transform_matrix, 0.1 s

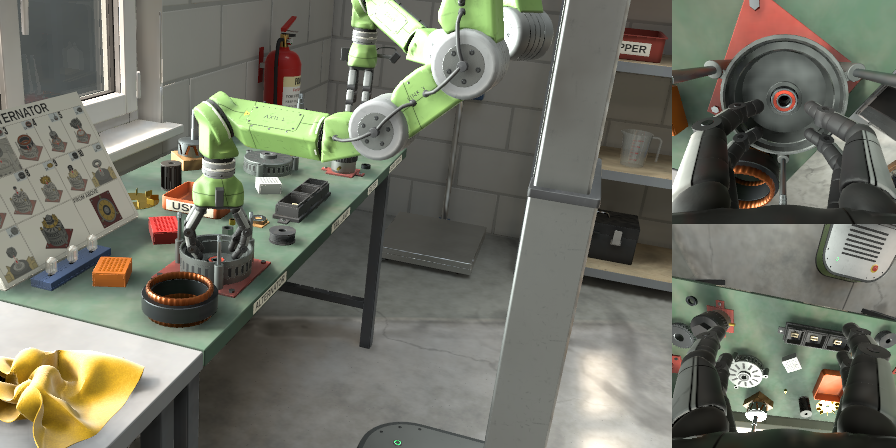R 400 -416 242, 0 0 -100, -23 97 0, 126, tips 18 -74 147, 18 74 147, -18 74 147, -18 -74 147. L 479 173 55, 0 0 -100, -86 -51 0, 44, tips 19 30 147, 18 -30 147, -18 -34 147, -18 34 147. Base. Camera -112 1328 614, 28 -89 -36, -94 -32 8
right matrix: -0.974 -0.226 0.002 0.400 -0.226 0.974 0.001 -0.416 -0.002 0.001 -1.000 0.242; gripper: 0.126; thumb: 0.018 -0.074 0.147; index: 0.018 0.074 0.147; middle: -0.018 0.074 0.147; ring: -0.018 -0.074 0.147
left matrix: 0.506 -0.862 0.000 0.479 -0.862 -0.506 -0.001 0.173 0.001 0.001 -1.000 0.055; gripper: 0.044; thumb: 0.019 0.030 0.147; index: 0.018 -0.030 0.147; middle: -0.018 -0.034 0.147; ring: -0.018 0.034 0.147
base: 0.000 0.000 0.000

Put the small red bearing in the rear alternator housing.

right matrix: -0.974 -0.226 0.002 0.399 -0.226 0.974 0.002 -0.417 -0.002 0.001 -1.000 0.242
left matrix: 0.506 -0.863 -0.002 0.478 -0.863 -0.506 -0.001 0.173 0.000 0.003 -1.000 0.075; index: 0.018 -0.030 0.146; middle: -0.018 -0.031 0.147; ring: -0.018 0.031 0.147
